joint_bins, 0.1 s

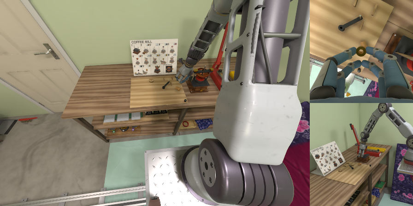R joints 10 42 107 17 23 39, 772 -74 137, 18 9 -98, 42 -91 0, 18, tips 18 -18 147, 18 17 147, -18 7 143, -18 -7 143. Torso joints 550. Base. Head -6 54. Camera 195 183 672, 58 -6 -81, -10 -99 0

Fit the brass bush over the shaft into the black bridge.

134 124 125 120 133 146 7 128 127 128 128 129 128 128 130 128 128 126 128 128 128 128 128 128 128
